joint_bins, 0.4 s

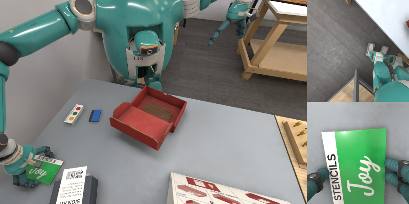R joints 57 75 -62 69 91 -71 35, 483 -515 16, 2 1 -100, 87 -49 1, 80, tips 0 -51 145, 12 46 146, -12 47 146. L joints 94 114 -59 137 -58 95 -31, 249 336 304, -1 0 -100, 18 -98 0, 126, tips 0 88 137, 12 -88 138, -12 -87 138. Torso joints 478. Base. Camera 739 -158 607, -60 20 -78, 29 96 2

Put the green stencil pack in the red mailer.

118 137 131 123 134 131 115 131 128 128 128 128 128 128 128 128 128 128 128 128 128 128 128 129 255 128 128 128 128 128 128 128 128 128 128 128 128 128
